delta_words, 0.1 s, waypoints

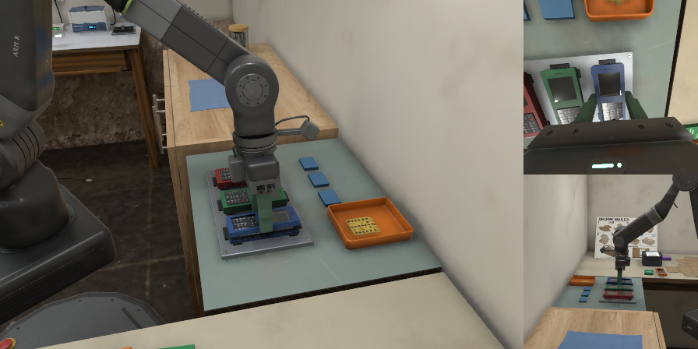R -4 431 527, 6 99 -13, 22 -14 -97, 51. Camera 469, -1 55 83, 100 1 0

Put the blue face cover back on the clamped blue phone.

R right 2 down 4 near 2 tipaway 5 cw 1 tipleft 2 close 10
